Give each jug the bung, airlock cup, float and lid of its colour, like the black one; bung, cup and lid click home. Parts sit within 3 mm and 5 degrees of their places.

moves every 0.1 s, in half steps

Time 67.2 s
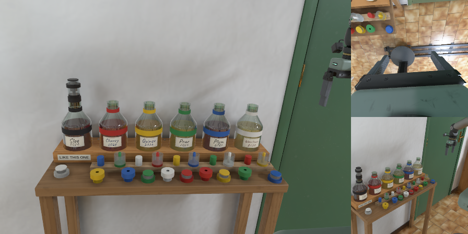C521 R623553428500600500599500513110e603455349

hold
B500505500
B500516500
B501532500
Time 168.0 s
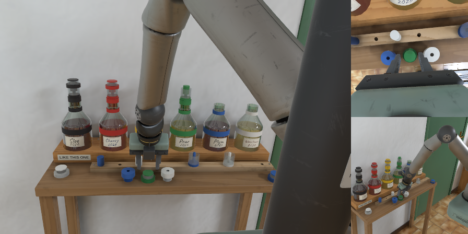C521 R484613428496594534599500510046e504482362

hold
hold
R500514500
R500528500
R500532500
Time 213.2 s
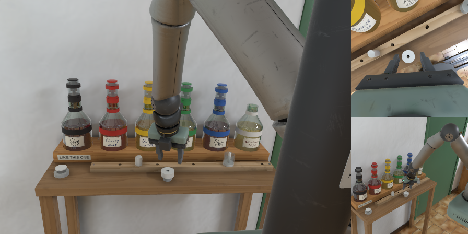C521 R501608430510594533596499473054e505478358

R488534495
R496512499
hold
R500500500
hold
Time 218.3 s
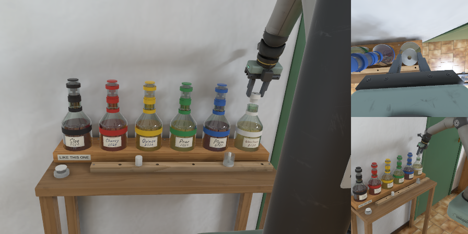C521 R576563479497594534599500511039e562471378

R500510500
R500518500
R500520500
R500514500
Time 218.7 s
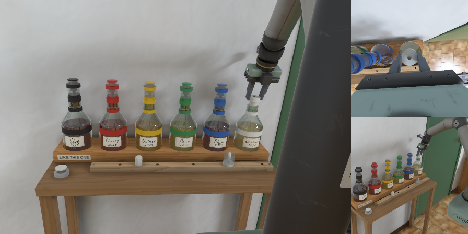C521 R576566479497594534599500510039e562472379

R498516501
R498522501
R500528500
R500530500
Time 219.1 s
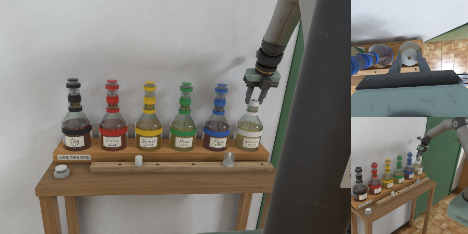C521 R576570480497594534599500510039e562473381

R500534500
R500544500
R500544500
R498540501
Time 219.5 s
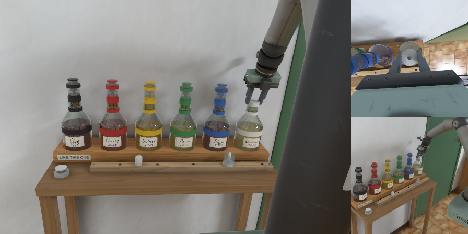C521 R576570479496593536599500510039e563473381

R498522501
R498502501
R500498500
hold
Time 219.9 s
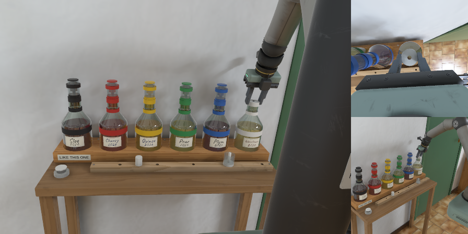C521 R576570480496594535599500510039e563473380

hold
R500498500498500501516
hold
hold
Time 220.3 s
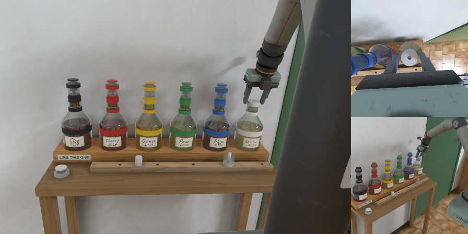C521 R576570480496594535599500510055e563473380

hold
R501494487
R502484468
R494482448
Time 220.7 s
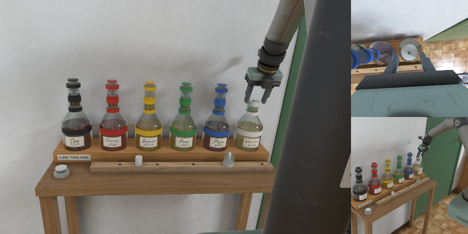C521 R576567475496594534599500510055e563471378

R477496430
R461514424500498500494
R451532428
R451550441
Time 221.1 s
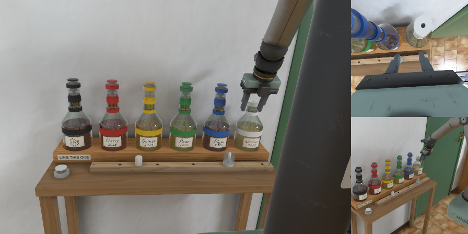C521 R567572459496594535599500511049e560464367

R450562452
R452572461
R457578472
R462584481
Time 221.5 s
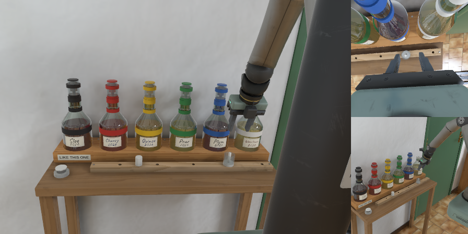C521 R557588451496594534599500511049e557465370

R470590488
R481580493
R493556498
R496530501
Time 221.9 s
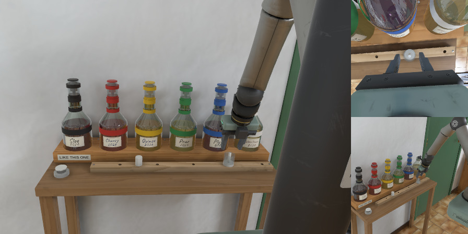C521 R553603450496594534599500511049e556472380

R498512501
hold
hold
hold
R500520500
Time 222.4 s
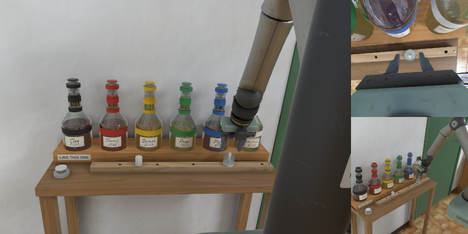C521 R553604450496594534599500511049e557473381

R501538502
R501546502
R499544498
R500534500
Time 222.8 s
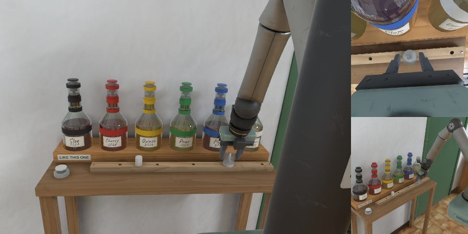C521 R553613450496594534599500511049e558479387

R501524502
R500514500
R500506500
hold
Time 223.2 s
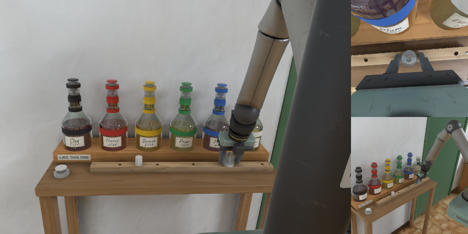C521 R553617450496594534599500511049e559481390

hold
R500500500500500500482
hold
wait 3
R499500498500500500492
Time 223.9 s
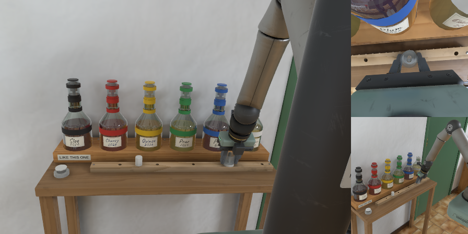C521 R553617450496594534599500511037e559481390

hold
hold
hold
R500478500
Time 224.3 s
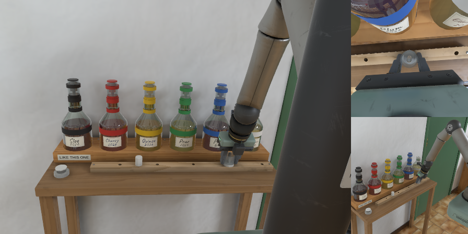C521 R553617450496594534599500511037e559481390

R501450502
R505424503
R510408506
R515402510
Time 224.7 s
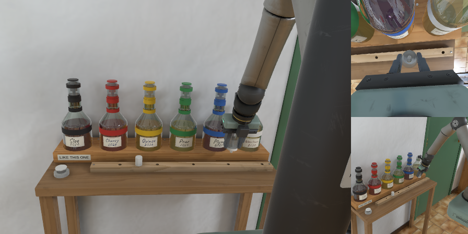C521 R555599451496594535599500511037e557472379

R521402515e482462443
R527404522e487470452
R528406526e500476461
R534410532e507482471
